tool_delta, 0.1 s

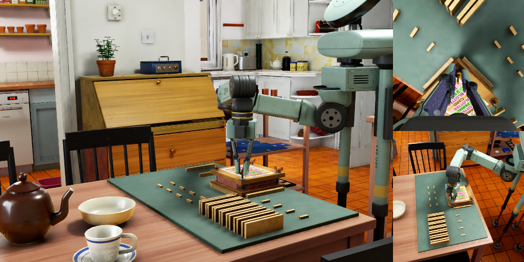R 131 349 1395, -1 100 0, -97 -1 26, 12. Base. Camera 1199, 0 16 99, 100 2 0

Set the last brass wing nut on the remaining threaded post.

R500500505500500500488 B500500500
